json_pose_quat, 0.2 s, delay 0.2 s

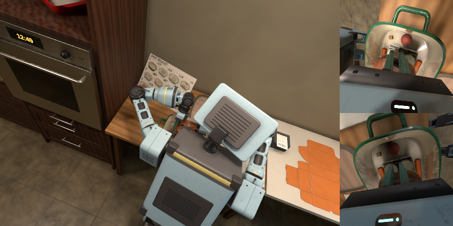R 350 62 995, 0 -11 -99, -99 -12 1, 16. L 325 243 1003, -31 7 -95, 94 16 -30, 15. Base. Camera -460 56 2081, 61 19 -77, 46 -87 15
{"right": {"position": [0.350, 0.062, 0.995], "rotation": [0.043, 0.748, -0.661, 0.037], "gripper": 0.016}, "left": {"position": [0.325, 0.243, 1.003], "rotation": [0.144, -0.644, -0.748, 0.077], "gripper": 0.015}, "base": [0.000, 0.000, 0.000]}

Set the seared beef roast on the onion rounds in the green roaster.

{"right": {"position": [0.346, 0.068, 0.934], "rotation": [0.039, 0.754, -0.655, 0.034], "gripper": 0.015}, "left": {"position": [0.325, 0.236, 0.943], "rotation": [0.136, -0.642, -0.750, 0.082]}}
